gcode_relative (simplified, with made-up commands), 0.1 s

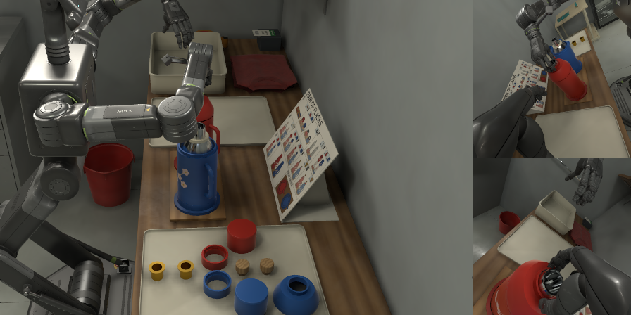R 397 121 293, 0 0 -100, 3 100 0, 50, tips 14 14 124, 24 79 125, 6 79 125, -10 40 62, -21 39 56. L 325 405 371, 0 0 -100, -42 91 0, 96, tips 15 30 112, 21 -123 113, 4 -123 114, -12 -124 110, -29 -119 90. Base. Camera 342 -1526 1181, 10 82 -57, 99 -9 4

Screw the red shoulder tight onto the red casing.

T1 G91 G1 X0.0 Y0.0 Z0.0 A0.2 B-0.3 C-9.0 S35.0
T1 M100 (ring) 0.0 -0.1 -1.4
T1 M100 (little) -0.8 0.0 -0.9
T2 G91 G1 X0.0 Y0.3 Z-0.1
